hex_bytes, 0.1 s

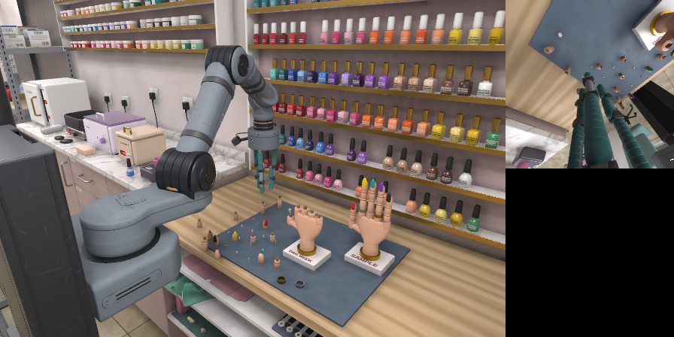R 27 474 1065, 0 100 -1, 66 -1 -75, 31. Base. Camera 620, -1 36 93, 100 2 0

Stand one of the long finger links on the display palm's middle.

86F74A8D57FC7F9882C27800800800
